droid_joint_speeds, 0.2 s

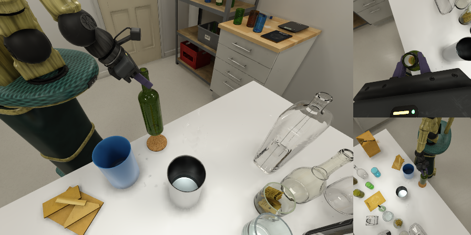R joints 28 15 12 140 84 25 -134, 451 -13 1122, 46 35 -81, 61 -79 1, 29. Torso joints 794. Camera 635 -434 1439, -13 66 -74, 98 19 0

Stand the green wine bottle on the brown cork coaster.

[-0.11, 0.60, -0.03, 0.13, 1.56, -0.04, -1.74, 1.00, 0.000]
